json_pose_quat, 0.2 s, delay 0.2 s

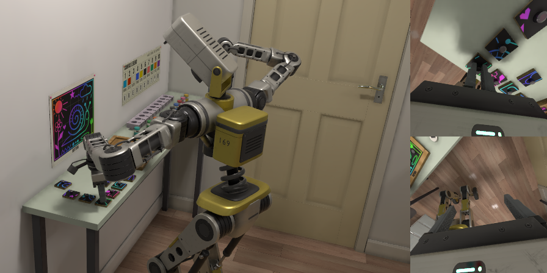R 269 -300 257, 0 0 -100, 0 -100 0, 110. L 216 369 25, -8 -11 -99, 81 -58 0, 11. Base. Camera -942 1292 904, 57 -72 -39, -76 -65 9
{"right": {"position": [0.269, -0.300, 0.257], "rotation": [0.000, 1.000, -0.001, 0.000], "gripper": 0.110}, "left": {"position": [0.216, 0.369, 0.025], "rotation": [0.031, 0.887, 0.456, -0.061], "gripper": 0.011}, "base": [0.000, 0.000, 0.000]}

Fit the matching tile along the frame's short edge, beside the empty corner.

{"left": {"position": [0.220, 0.364, 0.071], "gripper": 0.000}}
